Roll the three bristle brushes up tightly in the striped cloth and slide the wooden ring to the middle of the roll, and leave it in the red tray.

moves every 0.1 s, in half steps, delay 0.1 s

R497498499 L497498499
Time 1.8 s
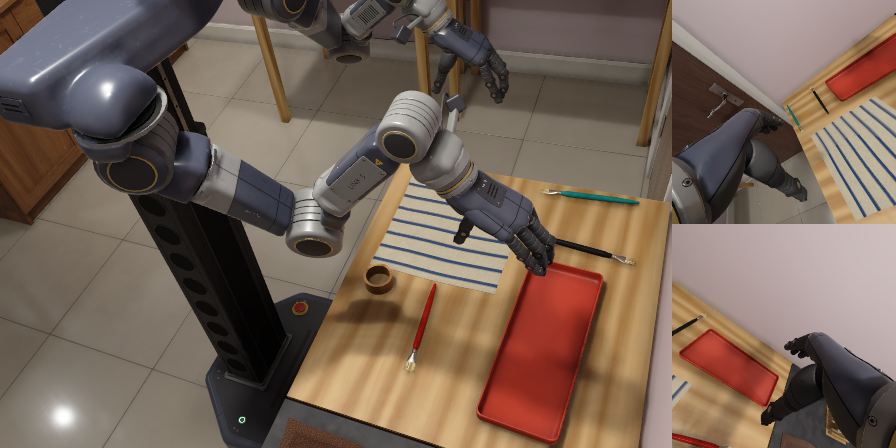C547 R528680393500600500592500461096t515488623i521606624m504606625r487607622l472604602e460688421 L530691495500600500408500539096t515512623i521394624m504394625r487393622l472396602e474691554

Lm500502500
Li498500500m500519499r500511501l500502501
Li496500500m500544485r500542494l502524507
Li495500500m501554462r502563467l506554496
Lm502540457r503549448l507560468
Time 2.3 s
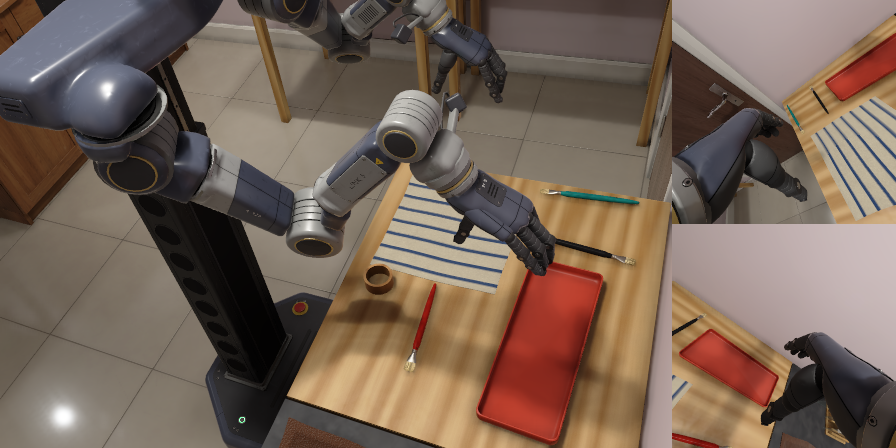C547 R528680393500600500592500461096t515488623i521606624m504606625r487607622l472604602e460688421 L530691495500600500408500539091t515512623i519394624m504418622r487411622l472403606e474691554

Li498500500m502516470l505537455
Lm501504488r501503481l501510466
Lm500501494l500500486
Lm500500496r500500498l500498495
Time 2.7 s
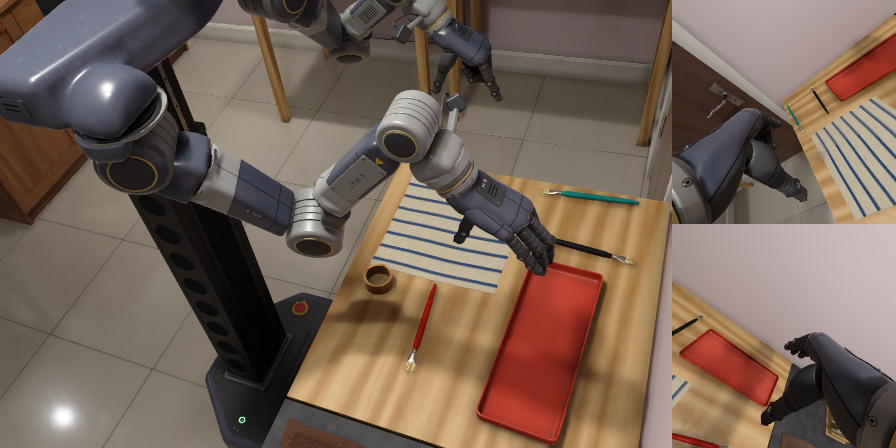C547 R528680393500600500592500461096t515488623i521606624m504606625r487607622l472604602e460688421 L530691495500600500408500539072t515512623i515395624m506456579r490460571l479462566e474691554

Rm500498500 Lm500500497r500499496l500499497
Ri498500500m500481499r500489501l500498501
Ri496500500m500456485r500458494l502476507 Lr500500498
Ri495500500m502446462r502437467l506446496 Lr500500499
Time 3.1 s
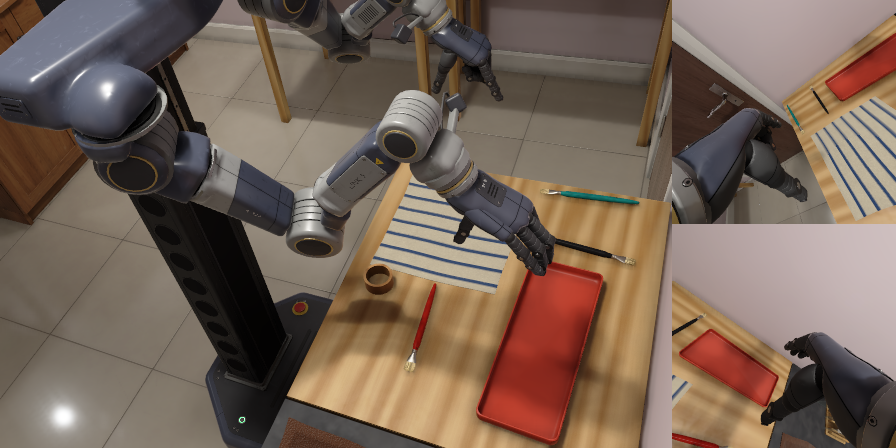C547 R528680393500600500592500461096t515488623i521606624m504600625r487604622l472604603e460688421 L530691495500600500408500539072t515512623i515394624m506456575r490460567l478461560e474691554

Rm502460457r503451448l507440468
Ri498500500m502484470l505463455
Rl501490466
Rm500499494l500500486
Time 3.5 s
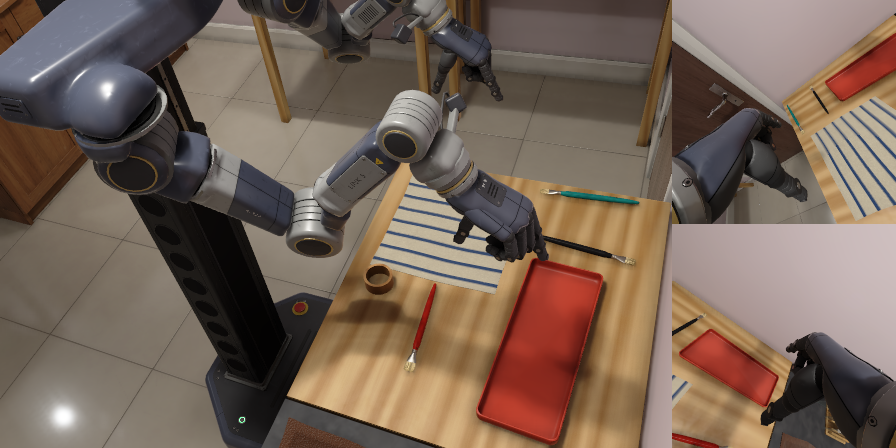C547 R528680393500600500592500461071t515488623i516604624m506544581r490540574l479538576e460688421 L530691495500600500408500539072t515512623i515394624m506457575r490460566l478461560e474691554

Rm500500496r500500498l500502495
Rm500500497r500501496l500501497 B501505500
B505517500
Rr500500498 B509532500
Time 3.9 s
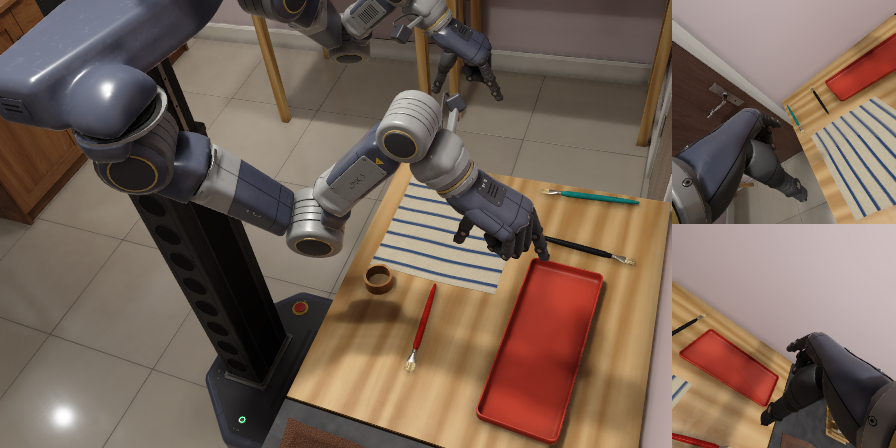C547 R528680393500600500592500461072t515488623i515606624m506544575r490540569l478539561e460688421 L530690495500600500408500539072t515512623i515394624m506457575r490460566l478461560e474691555

Rr500500499 B512542501
B513543501
B511536501
B507523500
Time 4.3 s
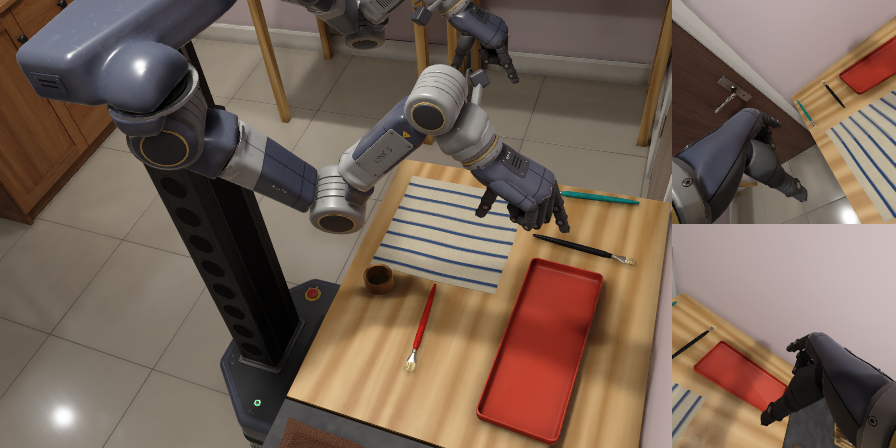C547 R540680407500600500592500461072t515488623i515606624m506544575r490540566l478539560e471688434 L541691509500600500408500539072t515512623i515394624m506457575r490460566l478461560e485691568

hold
hold
hold
R498500501
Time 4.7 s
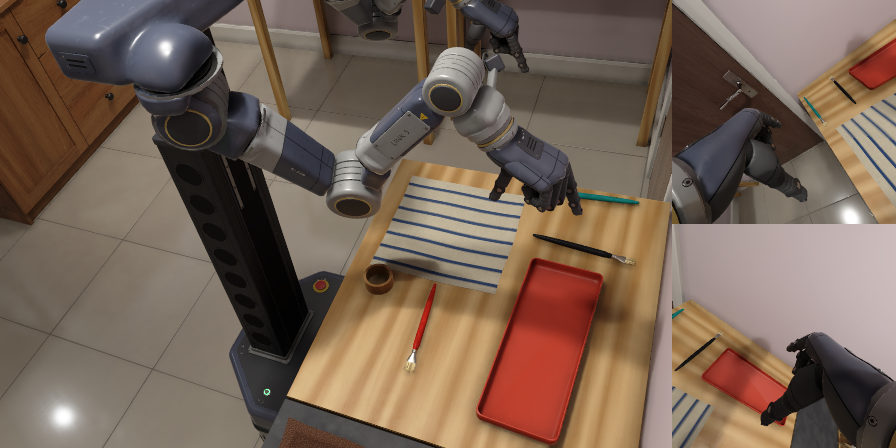C547 R543680411500600500592500461072t515488623i515606624m506544575r490540566l478539560e475688438 L544690513500600500408500539072t515512623i515394624m506457575r490460566l478461560e489691572

hold
hold
hold
hold
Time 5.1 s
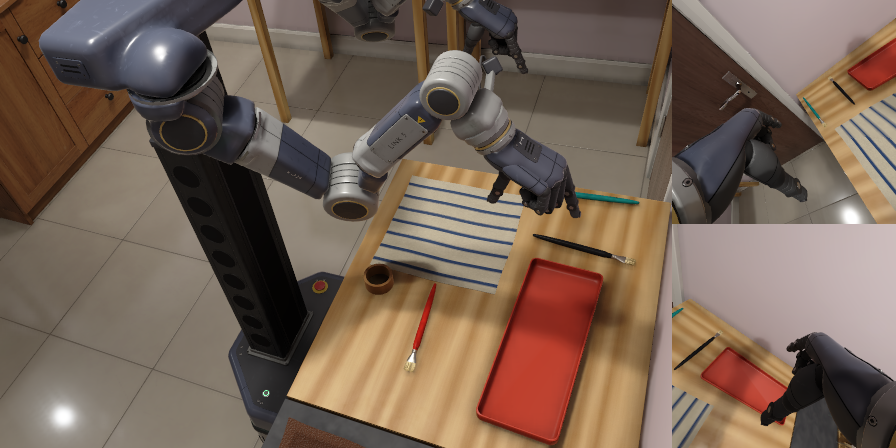C547 R543680411500600500592500461072t515488623i515606624m506544575r490540566l478539560e475688439 L545691514500600500408500539072t515512623i515394624m506457575r490460566l478461560e489691572

hold
hold
R498500501 L498502501
R498510501e500510500 L498510501e500510500
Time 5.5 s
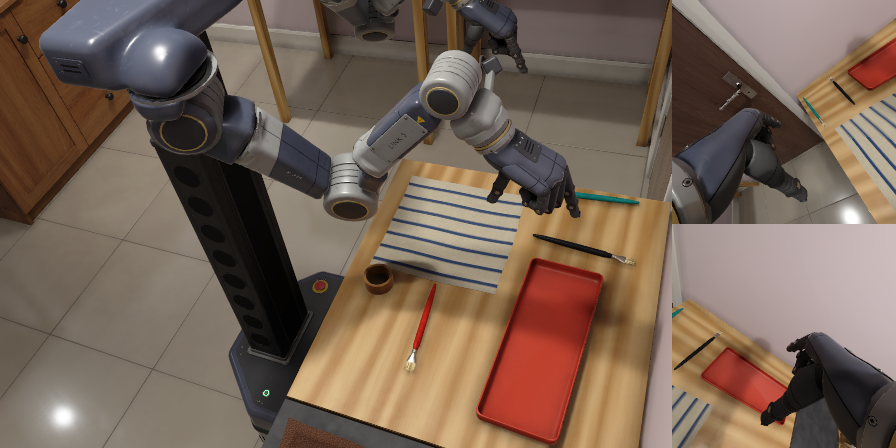C547 R543680411500600500592500461072t515488623i515606624m506544575r490540566l478539560e475688439 L544690513500600500408500539072t515512623i515394624m506457575r490460566l478461560e489691572

R498522501e502524499 L497522499e503524501
R497536499e502536499 L497534499e503536501
R498546497e497544499 L497544499e496544498
R496552498e493548500 L497552499e489548495
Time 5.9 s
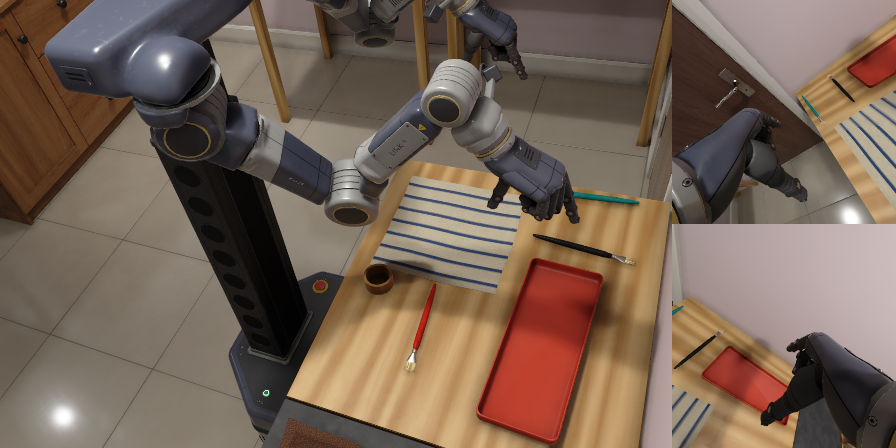C547 R543685411500600500592500461072t515488623i515606624m506544575r490540566l478539560e475693439 L545696514500600500408500539072t515512623i515394624m506457575r490460566l478461560e488696572

R497546499e497544499 L497546499e495544496
R497538499e500540500 L497540499e502540499
R497536499e503538501 L499538498e504538499
R497538499e502540499 L499538498e504538499
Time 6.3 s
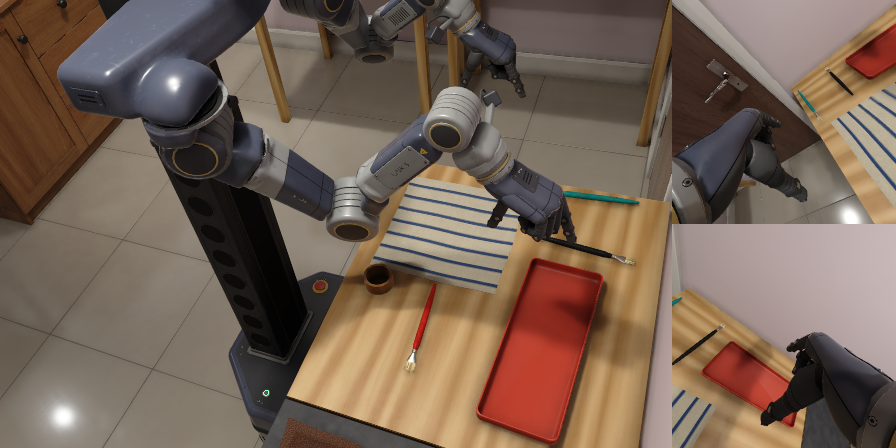C547 R543695411500600500592500461072t515488623i515606624m506544575r490540566l478539560e474703439 L544706514500600500408500539072t515512623i515394624m506457575r490460566l478461560e487706572

R497538499e502540499 L497536499e506538501
R496540498e500540500 L497538499e503540501
R497540499e500540500 L496538498e502540499
R497538499e500540500 L496538498e502540499
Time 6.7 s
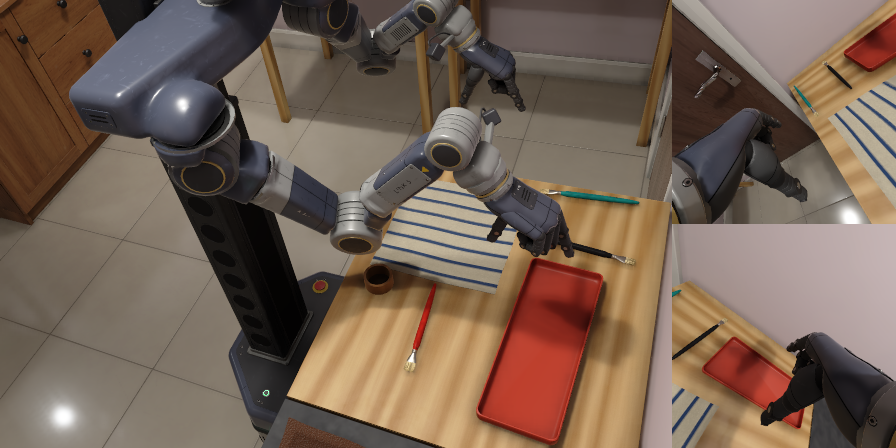C547 R543704411500600500592500461072t515488623i515606624m506544575r490540566l478539560e474712439 L545715514500600500408500539072t515512623i515394624m506457575r490460566l478461560e487715572

R497538499e502540499 L497538499e503540501
R497532499e504536499 L497532499e509536503
R497522499e509526499 L497520499e515526504
L497508499e509510503
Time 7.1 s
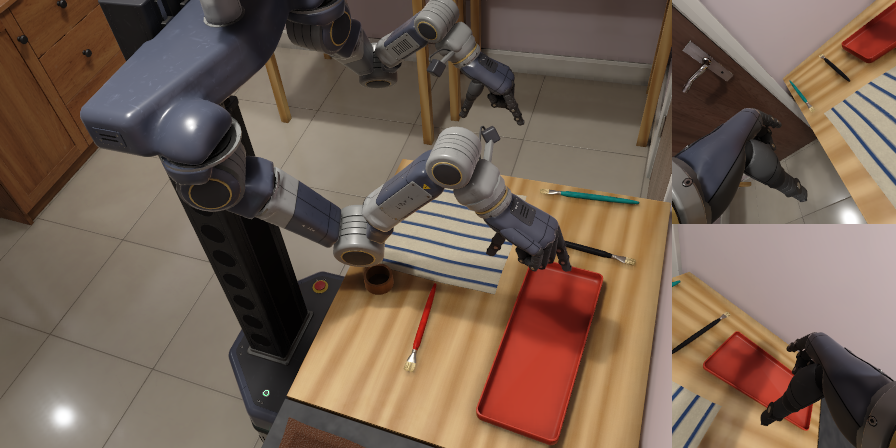C547 R543712411500600500592500461072t515488623i515606624m506544575r490540566l478539560e474720439 L544723513500600500408500539072t515512623i515394624m506457575r490460566l478461560e488723572

hold
hold
hold
hold
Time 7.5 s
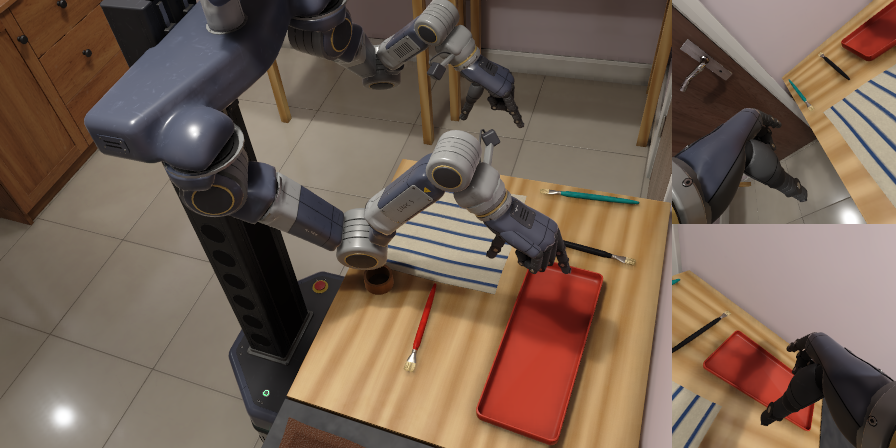C547 R543713411500600500592500461072t515488623i515606624m506544575r490540566l478539560e475722439 L544724513500600500408500539072t515512623i515394624m506457575r490460566l478461560e489725572

R499500498
R498496497499500498500
R500488493499502496500
R501476487499502491500e504498481
R501466483497504488500e503498469
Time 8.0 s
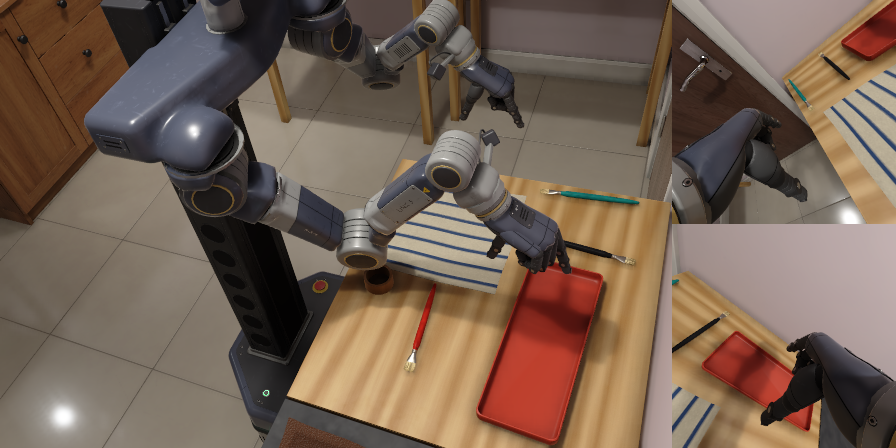C547 R543712411501600500592499461072t515488623i515606624m506544575r490540566l478539560e475722438 L544724513500600500408500539072t515512623i515394624m506457575r490460566l478461560e488725572

R500458478496504483500e503498462
R501450476497504481500e503498455
R498444475496506479500e502496446
R496440476493504478500e499494441
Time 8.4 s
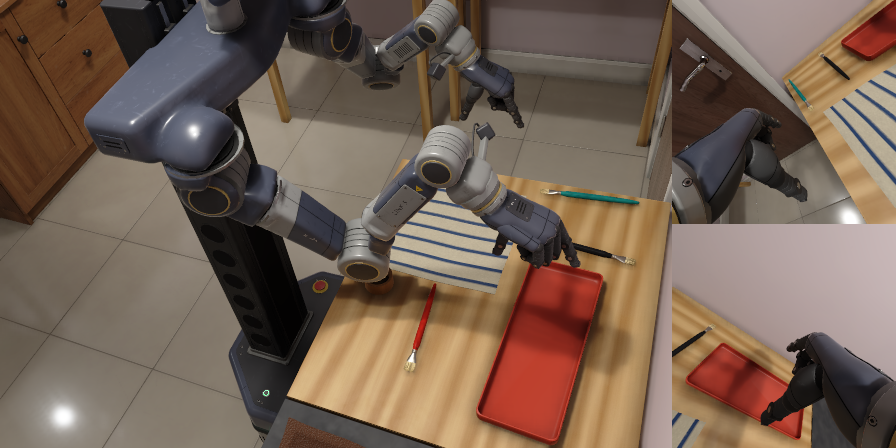C547 R544703406513599497590487458072t515488623i515606624m506544575r490540566l478539560e476721430 L544724513500600500408500539072t515512623i515394624m506457575r490460566l478461560e489725572

R492440477492502477500e494494434
R487442480490502478500e487494427
R481450486491500479500e479492422
R478460493491498482500e473490420
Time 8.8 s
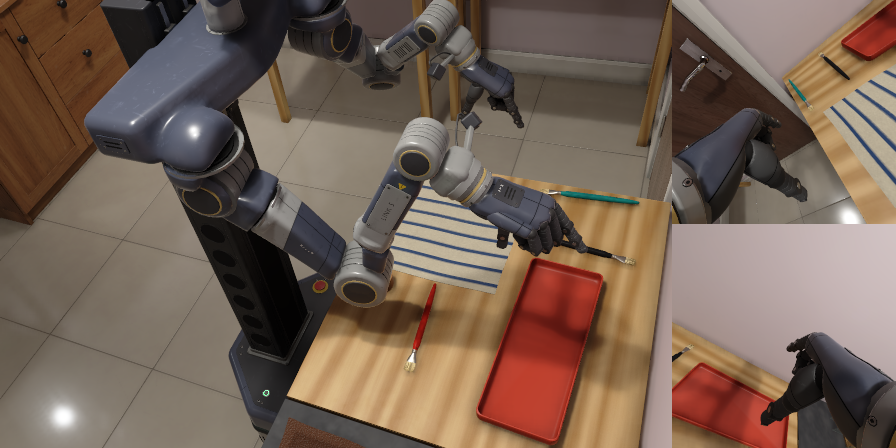C547 R544690401529595490585470458072t515488623i515606624m506544575r490540566l478539560e475720416 L544724513500600500408500539072t515512623i515394624m506457575r490460566l478461560e489725572

R474472498491496487500e466490417
R471486503492494491500e459488417
R467504505492492496500e449488421
R462522508494492502500e443488425
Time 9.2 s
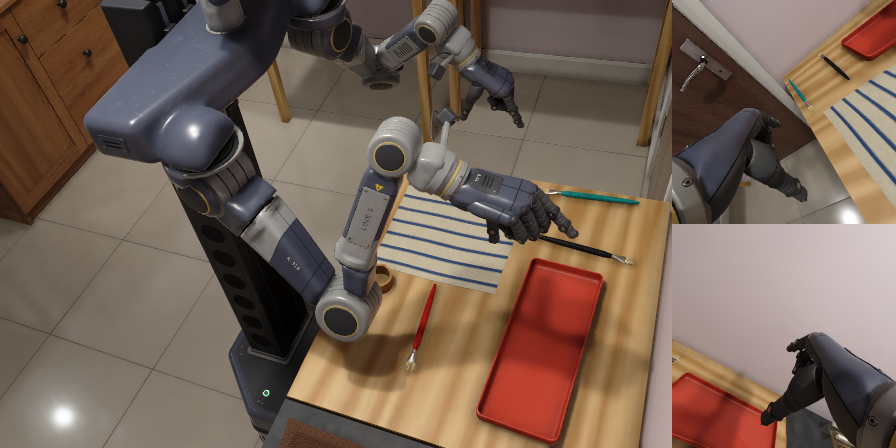C547 R539684400539591484583458462072t515488623i515606624m506544575r490540566l478539560e467717398 L544724513500600500408500539072t515512623i515394624m506457575r490460566l478461560e488725572

R456538510497492507500e436486430
R452552511499492513500e432486435
R447562511501494516500e431486443
R443568512505494518500e427484452
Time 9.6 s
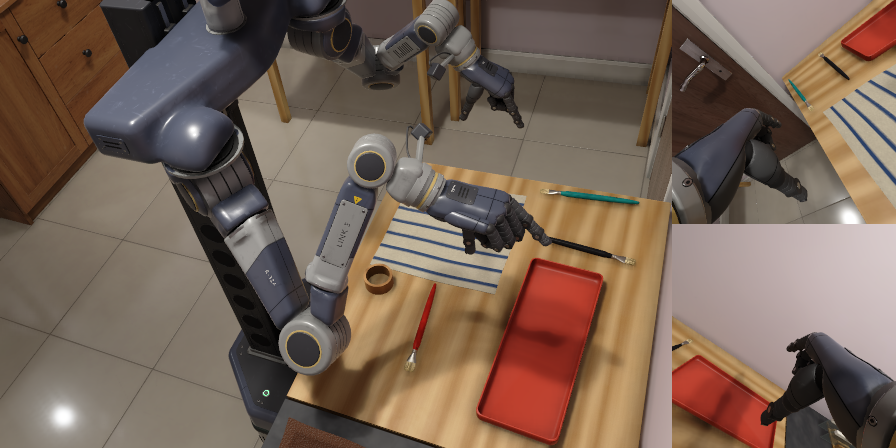C547 R530692402536592483586460469072t515488623i515606624m506544575r490540566l478539560e454714383 L544724513500600500408500539072t515512623i515394624m506457575r490460566l478461560e489725572

R440572511507496522500e429484458
R436574509508498523500e432484466
R435570510511500524500e435486474
R436562512513500523500e441486480
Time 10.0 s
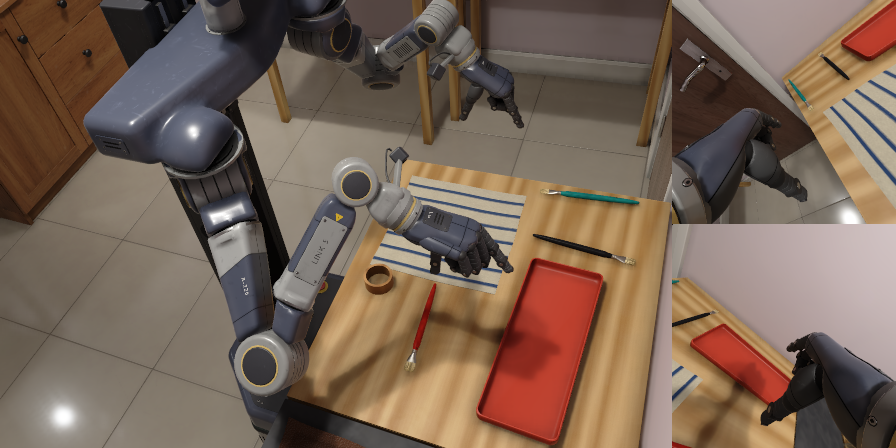C547 R517708405522597488592475470072t515488623i515606624m506544575r490540566l478539560e438712373 L544724513500600500408500539072t515512623i515394624m506457575r490460566l478461560e489725572

R438554512512502521500e448488484
R446548512511502519500e457490490
R455538511508502516500e464492493
R464528507508502512500e471494496
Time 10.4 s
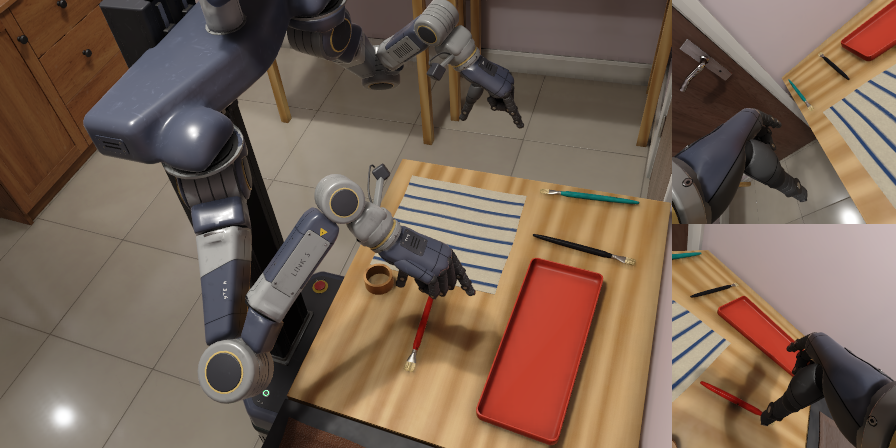C547 R503721408507600496594493467072t515488623i515606624m506544575r490540566l478539560e426709370 L544724513500600500408500539072t515512623i515394624m506457575r490460566l478461560e489725572

R474518505506502508500e483496497
R486508504e494496499
hold
hold
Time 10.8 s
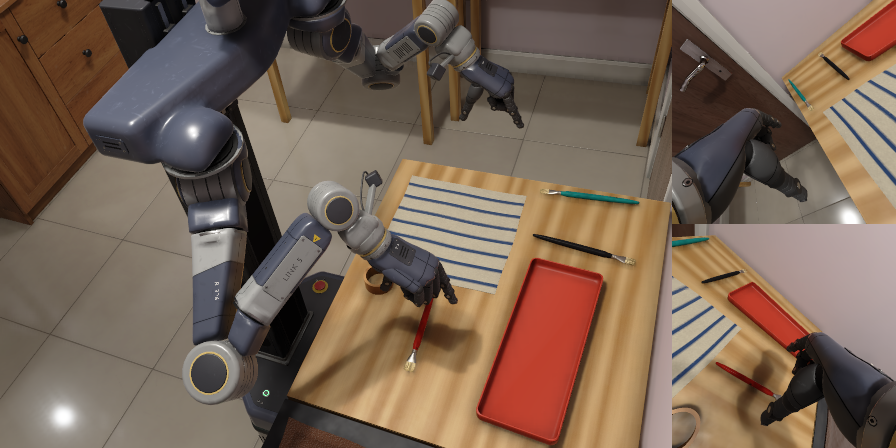C547 R498725409500600500594500466072t515488623i515606624m506544575r490540566l478539560e421708369 L544724513500600500408500539072t515512623i515394624m506457575r490460566l478461560e489725572

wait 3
R497498499
hold
hold
R498520501t500502501i500498501 L506502494500508500500t500498501i500502501
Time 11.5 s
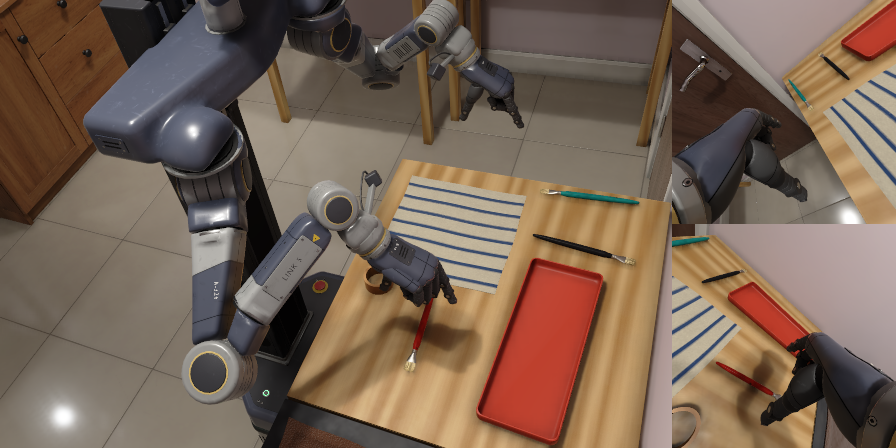C547 R498725409500600500594500466072t515488623i515606624m506544575r490540566l478539560e421708369 L544724513500600500408500539072t515512623i515394624m506457575r490460566l478461560e488725572

R498546501t500510502i500490502 L516508487500516500500t500490502i500510502
R498572501t500512501i500488501 L524512479500526500500t500488501i500512501
R498582501t500513501i500489500e452526525 L528514474500532500500t500487501i500511500
R498572501500498500500i500494498 L532516472499536498500i500506498
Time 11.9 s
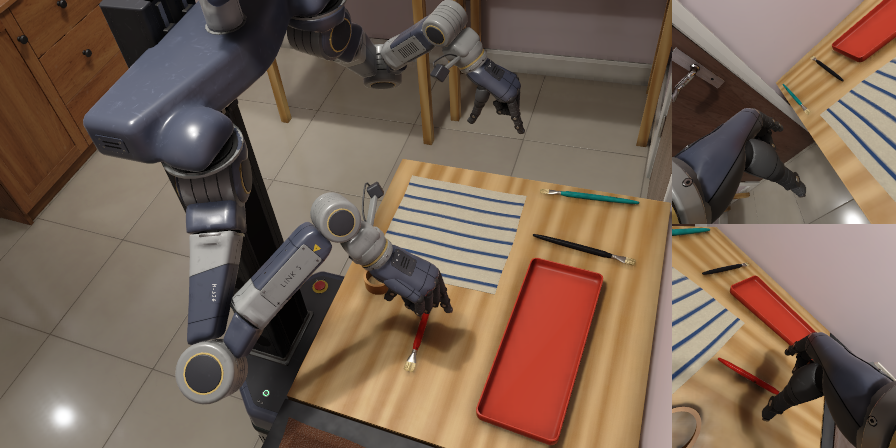C547 R498734409500600500594500466060t515495624i515595627m506544575r490540566l478539560e415713373 L548726511499600500413499549060t515505624i515405627m506457575r490460566l478461560e490724572

R498550501i500491488 L533518471499538498500i500509488
R498524501500500500500t500501497i501489482 L534518472499538498500t500499497i501512482
R498508501t500505493i501490485 L534518472500538500500t500495493i501510485
Rt500510485i501491493 L533518471500536500500t500490485i501509493
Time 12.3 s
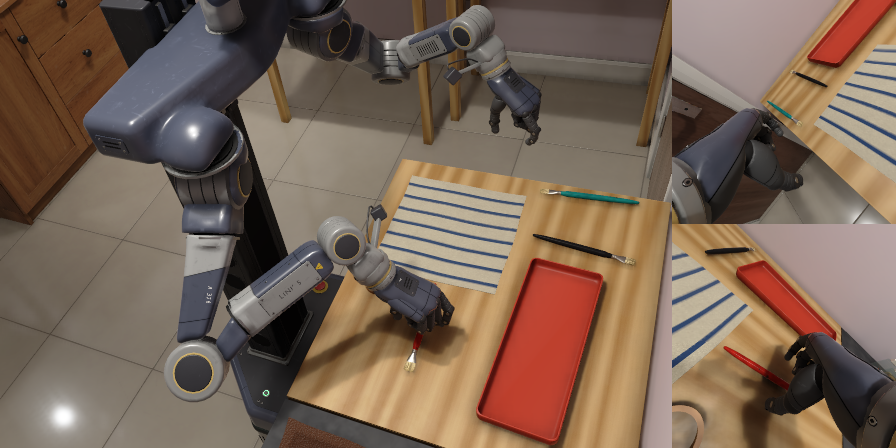C547 R498746409500600500594500466043t515504625i516581615m506544575r490540566l478539560e409715376 L555730504500600500430500571043t515496625i516420615m506457575r490460566l478461560e496722572

Rt501510484i501490499 L533518471499536498500t500490484i501510499
Rt501510489i501495500 L533516471499538498500t501490489i501505500
Rt501510495i501495500 L533516471499538498500t501490495i500505500
Rt501510499i500496500 L533518471498538501500t501490498i500503500
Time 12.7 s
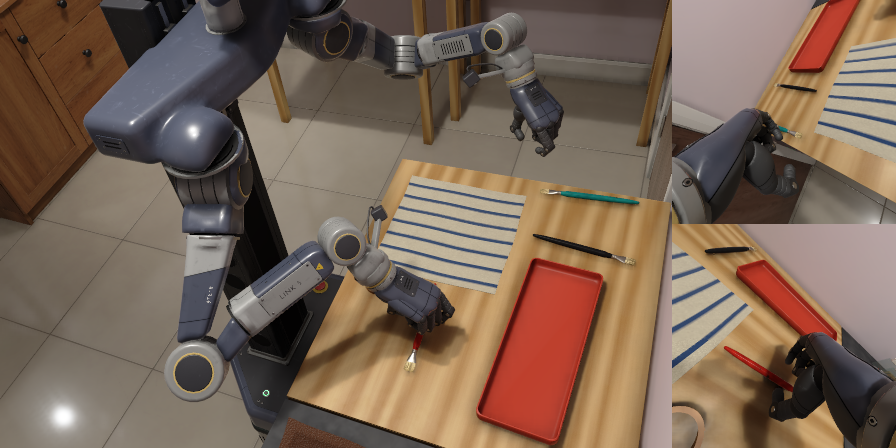C547 R498746409500600500594500466025t516517608i517570608m506544575r490540566l478539560e409715376 L563734498500600500453499588025t516483608i517431608m506457575r490460566l478461560e504718569

Rt500502499i500497499l501500499 L533518471500536500500t500498499i500503499m500500499l501500499e544472480
Rt500505497i501491496m500500497r500500498l501500498 L533516471499536498500t500495498i501509496m500500497r500500498l501500498
Rt500501500i500499500m501500500r499500500l501500500 L533516473499538498500t500499500i500501500m500499500r500500499l501500500
Rt501503500m500500501r500500501 L532516472499538498500t501497500m500500501r500500501
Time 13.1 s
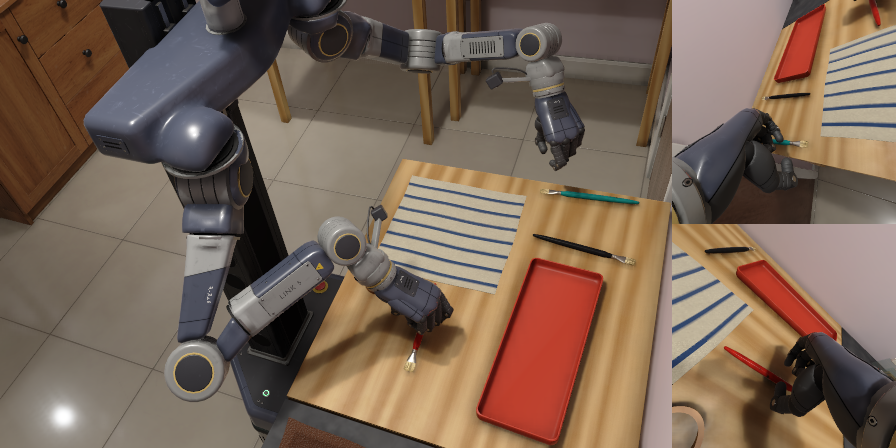C547 R498746409500600500594500466015t517525606i518565607m506544574r490540566l479539559e409715376 L571738491499600500479500598014t517475606i518435607m506457573r490460566l479461559e514712564

Rt500504500i500498500m500500501r500500499l500500499 L533518471500538500500t501496499i501502499m500500501r499500500l499500500
Rt500501500i500502500r501500500l499500500 L533518471500536500500t501499500i500499500m500500501r500500501l499500500
Rr500500501l500500501 L534518472499536498500t500500501
Rr500500501l500500501 L533518473499536498500l501500500
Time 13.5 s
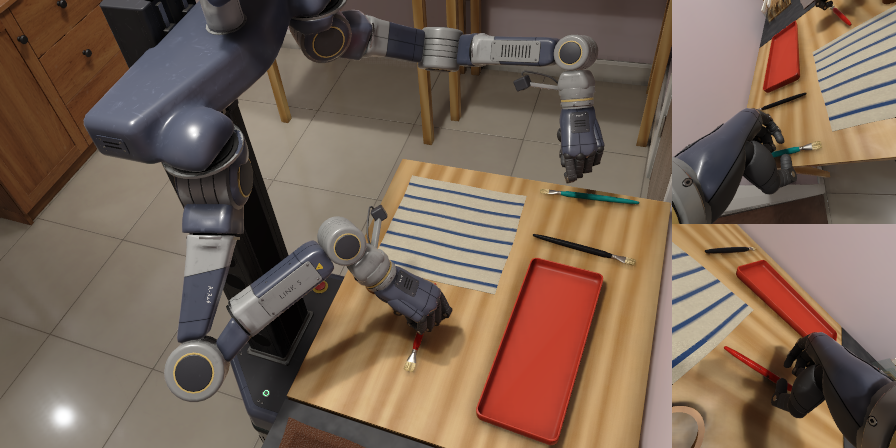C547 R498746409500600500594500466009t517529606i518563607m506544574r490540565l479539559e409715376 L579742485499600500508500600009t518471605i518437606m506457574r490460566l478461559e524706554

L531514474499534498500
L523510480502526499500
L513508487502518499500
L506504494
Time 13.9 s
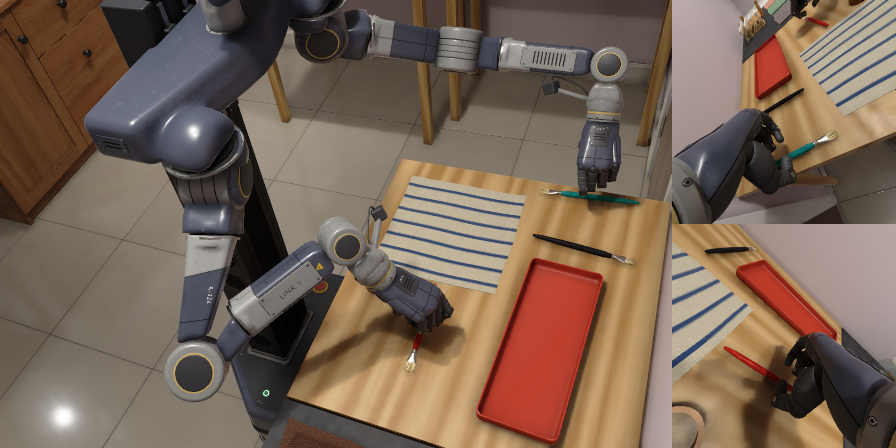C547 R498746409500600500594500466012t517528606i518566607m506544574r490540566l478539560e409715376 L585746479499600500532500595011t518472607i518434607m506456575r490460567l479461559e531698540

L500500500499502498500
L499498503
R498498501 L499498503500500500500
L498498501
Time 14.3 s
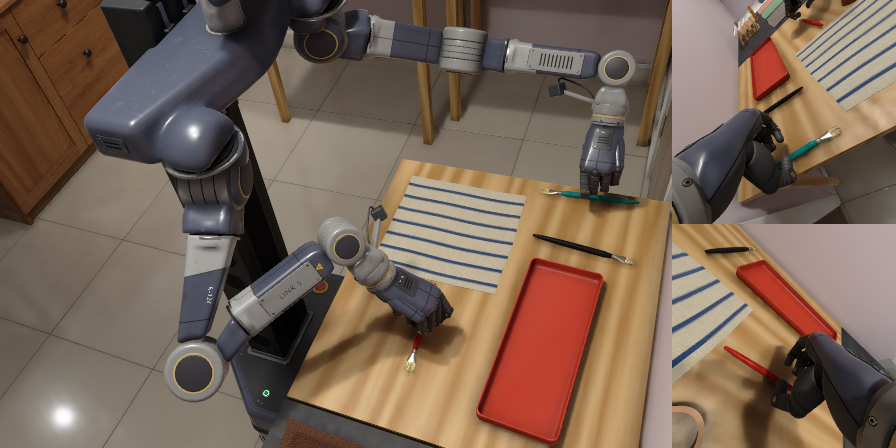C547 R497746409500600500594500466012t517528606i518566607m506544574r490540566l478539560e409715376 L586746478500600500536500593011t518472607i518434607m506456575r490460567l479461559e532697537

R497502499 L497502499
R499518498 L500518500
R499534498500502500500 L503534501
R499534498 L503534501
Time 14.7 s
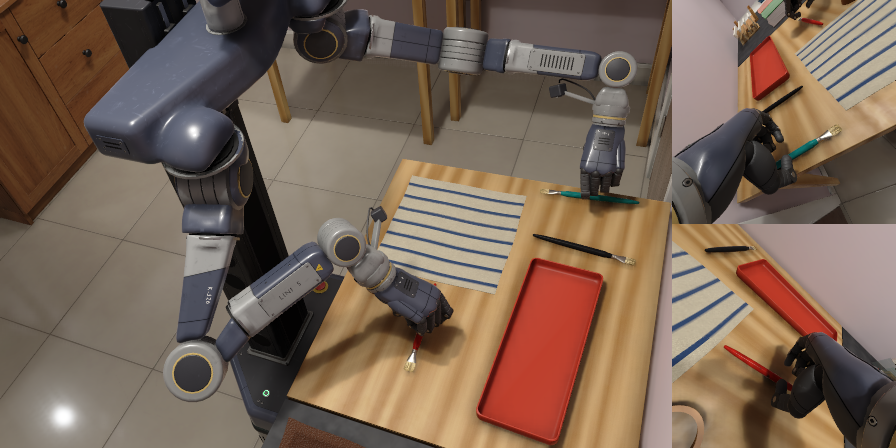C547 R498748409500600500594500466012t517528606i518566607m506544574r490540566l478539560e408716376 L587748478500600500536500593011t518472607i518434607m506456575r490460567l479461559e532697536

R499528498 L501528502
R497524499 L500524500
R497522499 L498520501
R498512501 L497510502
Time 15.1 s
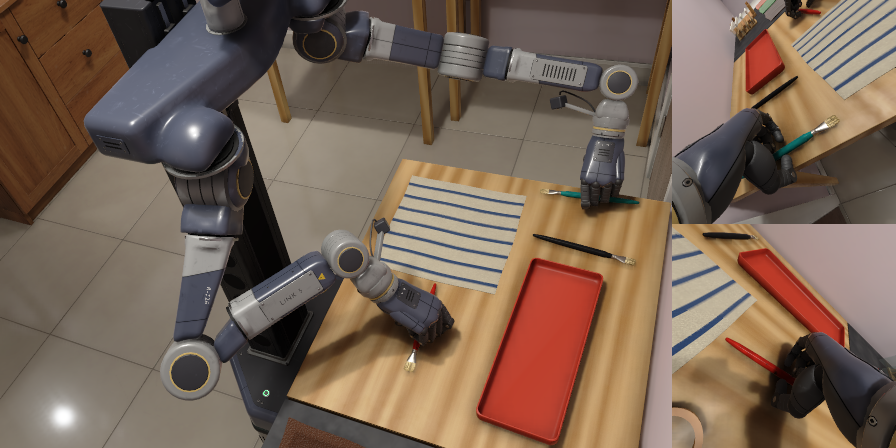C547 R498755409500600500594500466012t517528606i518566607m506544574r490540566l478539560e405717378 L587755478500600500536500593011t518472607i518434607m506456575r490460567l479461559e532698534

L497506502
Lt500501500
Rt500500501i499500502 Li499499501
Rt500504500i500497501 Lt500496500i500503501
Ri500496501 Li500504501
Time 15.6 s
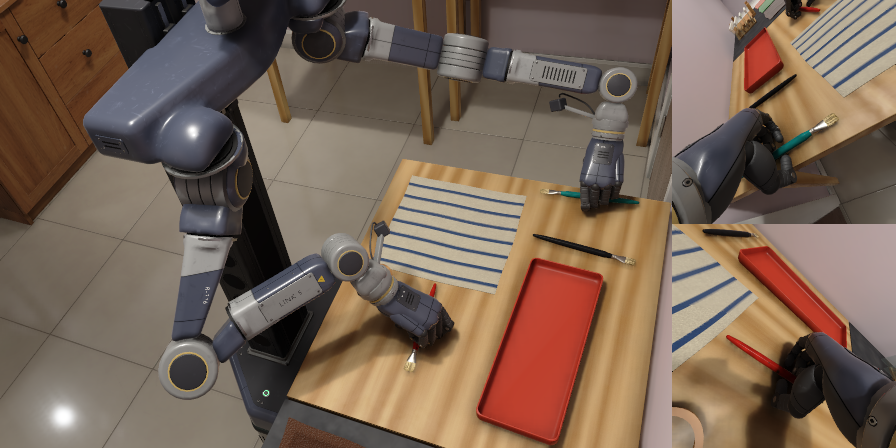C547 R498756409500600500594500466012t517528606i517566607m506544574r490540566l478539560e405717378 L587756478500600500536500593012t517472606i518435607m506456575r490460567l479461559e532698533

Rt500504500i500496500
Ri500496501 Lt500497501i500504501
Ri500496501 Li500504501
Rt500502501i500496501 Li500504501
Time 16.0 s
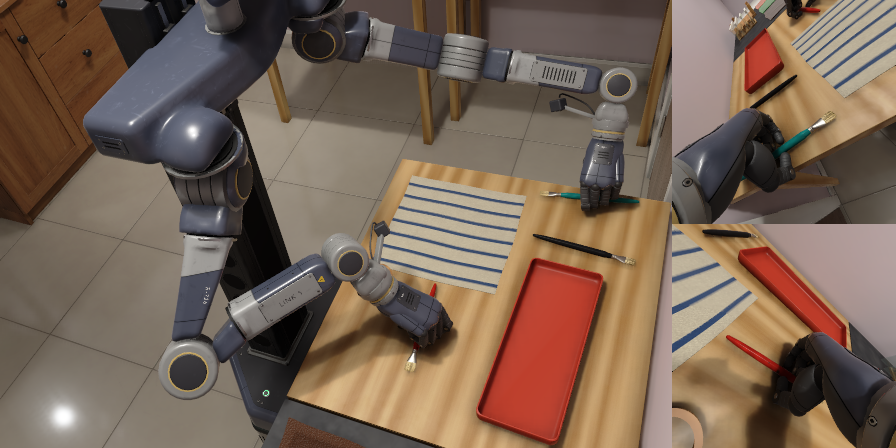C547 R498756409500600500594500466005t517532606i518562607m506543574r490540566l478539560e405717378 L587756478500600499536501593005t517467606i518438607m506456575r490460567l479461559e532698533

Rt500502500i500496500 Lt500498500i500504501
Rt500503500i500495500 Lt500497500i500505501
Rt500503500i500498501 Lt500501500i500501500
Rt501500499i500499499r500500499 Lt501499498i501502498m500500498r500500498l500500499
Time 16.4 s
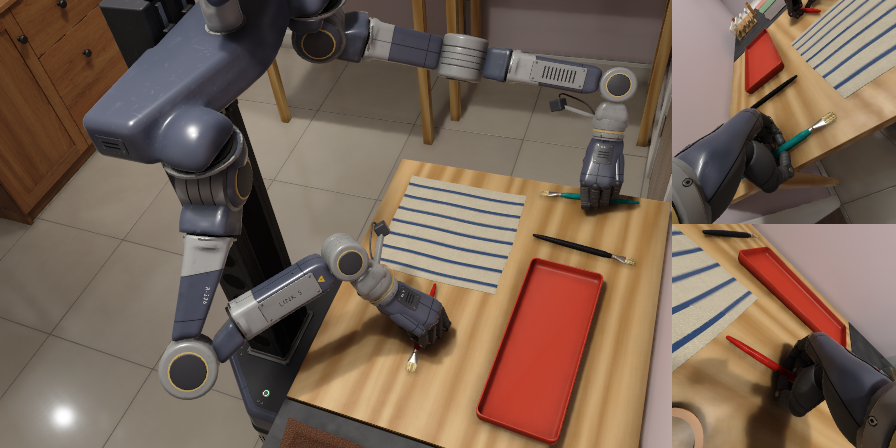C547 R498756409500600500594500466002t517534607i518558608m506543574r490540566l478539560e405717378 L587755477500600499536501593002t517466607i518442608m506456575r490460567l479461559e532698533

Rt501502498i501497498m500500497r500500497l501500497 Lt501498498i501503498m500500497r500500497l500500497
Lt501497498m500500497
R498500501m500500497r500500497 L498502504m500500497r500500497l501500497
R498488501t500503499i500497500m500500497r500500497l500500497 L498488504m500500497r500500497
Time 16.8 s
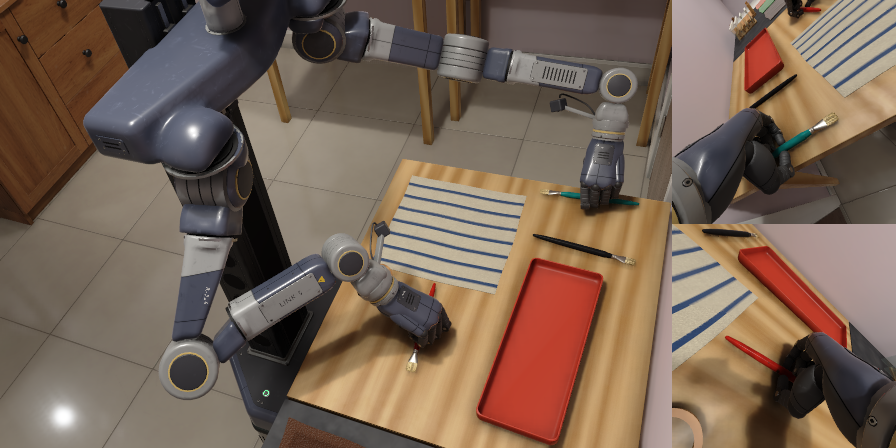C547 R498756409500600500594500465002t518534606i519558606m506544571r490540564l479539557e405717378 L587756478500600500536500593002t518466605i519442606m506456571r490460564l479461557e532698533

R498474501 L498470504t500498500m500500497r500500497l500499498
R498464501m500500497r500500497 L497456502e506484516
R497460502t501504499i501497499m500500497r500500497l500501498 L491456501500498500500t500497499i500503499m500500497r500500497l500499498
R497464502 L477464498503490501500
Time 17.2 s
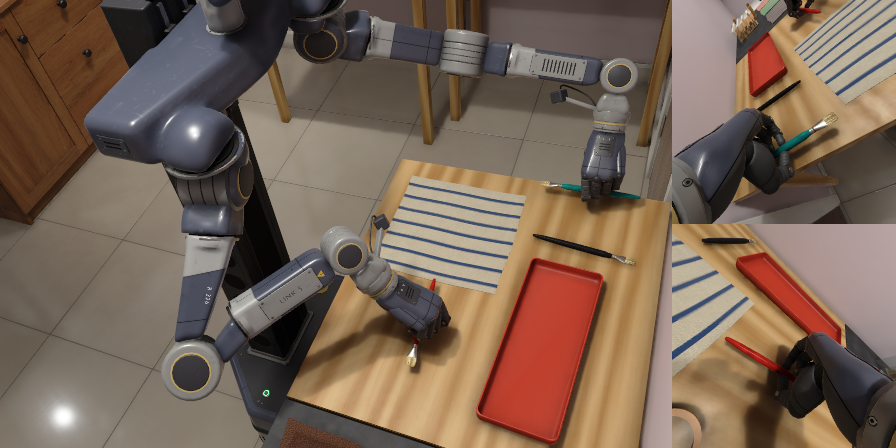C547 R498750409500600500594500465001t517534606i518558607m506544568r490540560l479539555e406717378 L587750478500600500535500594002t517466606i519442607m506456568r491460560l479460554e532697535

R498470501i500496499m500501498r499501498 L460476498503480501500
R498482501i500496498m500501498l500501499 L443488497503472501500t501496499m500499498r499499499l500499499
R498492501 L430496496504468502500
Rt500504498r500502499 L425498495505464504500
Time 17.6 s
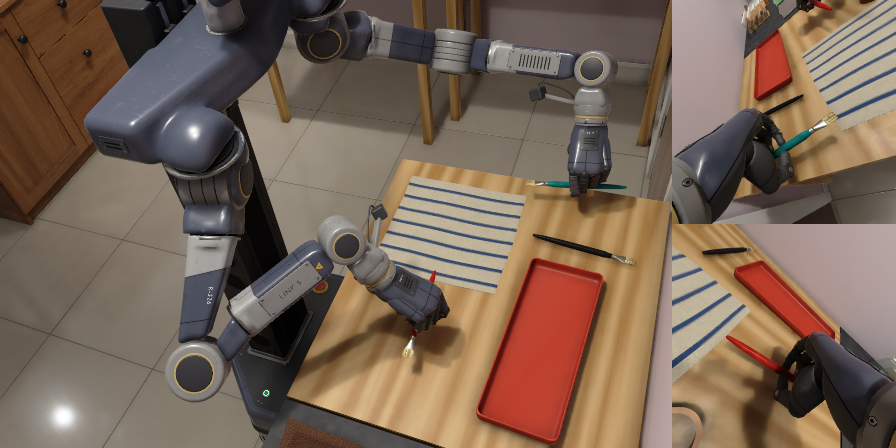C547 R498745409500600500594500466001t518535606i518557608m506545565r490541558l478541553e409716376 L578745477499600502520498598001t518465606i518442607m506455565r490459558l479459552e528702546

L423498493505464504500i500504499r500498499e458538545
L423498493504464502500e461532538
L423500493504464502500
L423500493505464504500
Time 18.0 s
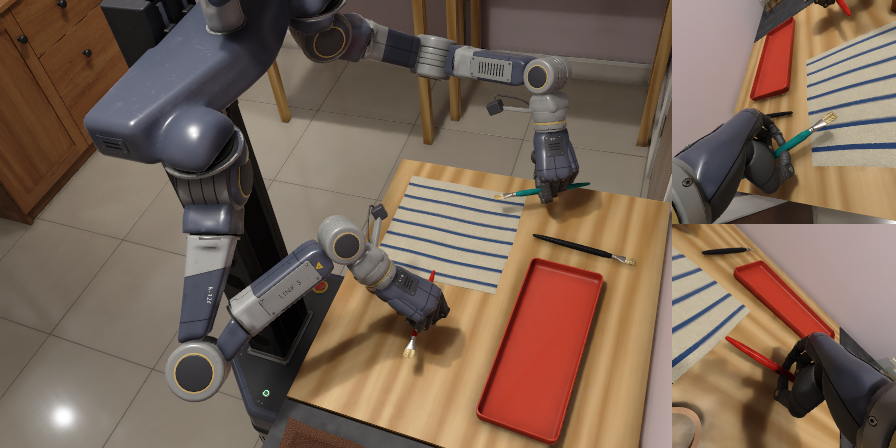C547 R498745409500600500594500466001t517535606i518557608m506545564r490542557l478541552e409716376 L561745476496600505492494600001t518465606i518443608m506455564r490458557l478459552e519712556

L425498492505464504500
L426498494507464503500
L425500495507464503500
R498500501 L425500495505462504500
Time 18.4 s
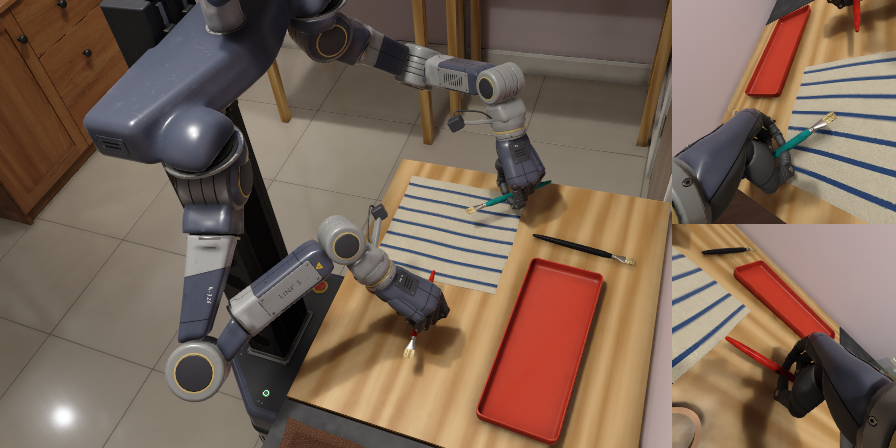C547 R498745409500600500594500466001t517535606i518557608m506545564r490542557l478541552e409716376 L545745475493599508466490593001t518465606i518443608m506455564r490457557l478459552e510719560

L425498495505462504500e473524496
L426498494506464501500e479520490
L426500494506464501500e481524482
L425500495505464504500e482526473
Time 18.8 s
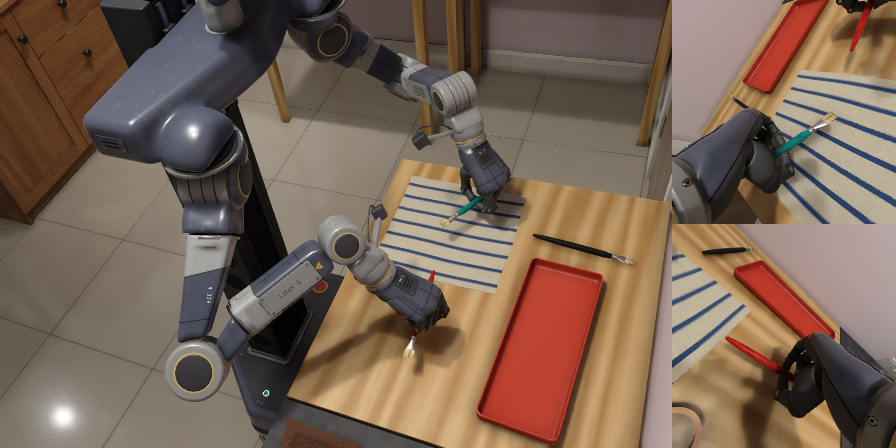C547 R498745409500600500594500466001t517535606i518557608m506545564r490542557l478541552e409716376 L529745474489599509442486580001t518465606i518443608m506455564r490457557l478459552e503725559

L426500497505464504500e484524470
L427500496507464503500e488520465
L427500496507464503500e492520455
L427500496506464501500e492520452
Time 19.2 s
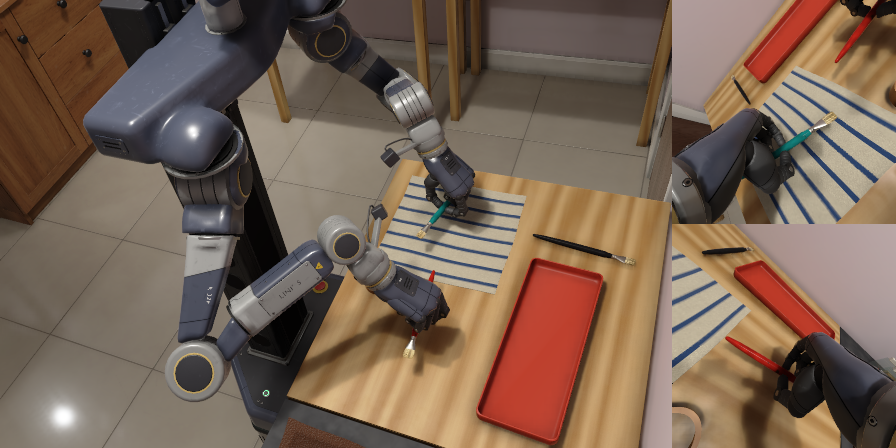C547 R498745409500600500594500466001t517535606i518557608m506545564r490542557l478541552e409716376 L513745473484598509423482561001t518465606i518443608m506455564r490457557l478459552e499730552

L433502497504468502500
L450508497504476502500
L466516499504482502500
L481524501
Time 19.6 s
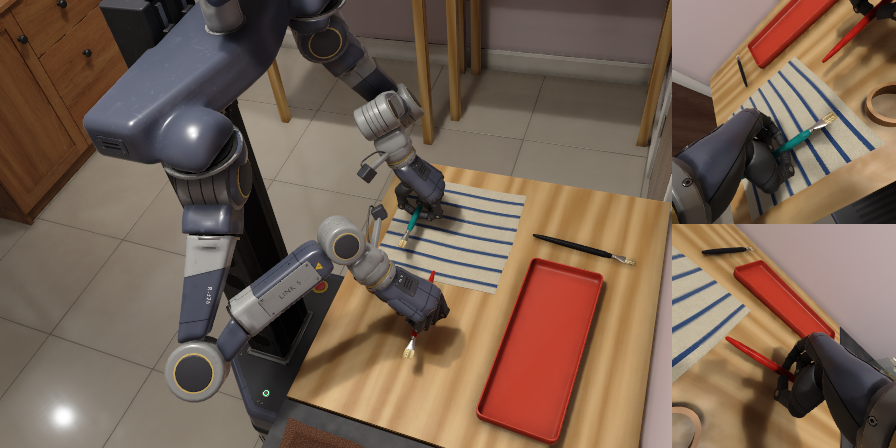C547 R497745409500600500594500466001t517535606i518557608m506545564r490542557l478541552e409716376 L500747472481598508412480542001t518465606i518443608m506455564r490457557l478459552e497734543

L491528501
L498528501500500500500
L499526503
L499516503t500497499i501504498
